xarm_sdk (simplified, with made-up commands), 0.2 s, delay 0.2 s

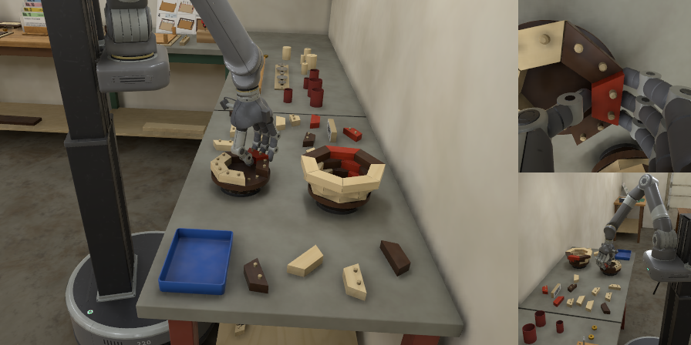R 380 -316 78, 13 4 -99, 81 58 13, 28, tips 0 -25 174, 30 25 179, 0 26 179, -30 26 178. Base. Camera 153 -1326 610, 20 85 -49, 98 -22 3
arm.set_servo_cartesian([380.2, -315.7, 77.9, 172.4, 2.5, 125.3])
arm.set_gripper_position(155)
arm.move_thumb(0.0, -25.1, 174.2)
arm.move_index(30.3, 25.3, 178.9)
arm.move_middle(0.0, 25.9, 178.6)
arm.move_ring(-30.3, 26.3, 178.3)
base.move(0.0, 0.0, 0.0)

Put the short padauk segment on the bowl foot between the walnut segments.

arm.set_servo_cartesian([381.5, -315.0, 72.3, 175.3, 2.8, 125.3])
arm.set_gripper_position(68)
arm.move_thumb(0.0, 0.0, 164.2)
arm.move_index(30.3, 9.0, 173.8)
arm.move_middle(0.0, 11.0, 173.9)
arm.move_ring(-30.3, 12.4, 173.8)
